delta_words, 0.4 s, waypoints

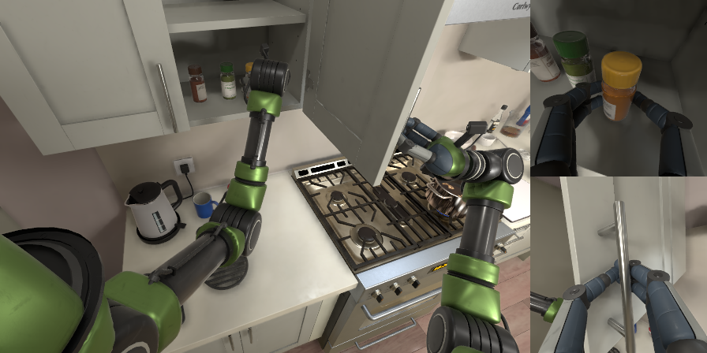R 247 263 444, -83 -34 44, 47 0 88, 0, tips 0 -5 144, 12 3 146, -12 3 146. L -34 310 778, -47 42 78, 86 0 52, 36, tips 0 26 145, 12 -27 147, -12 -27 147. Camera 914, 0 67 75, 100 0 0

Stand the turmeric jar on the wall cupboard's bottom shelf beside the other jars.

R right 0 open 1t500501500i500498499m500500500 L right 1 down 1 tipaway 0 open 8t500505500i500495500m500495500
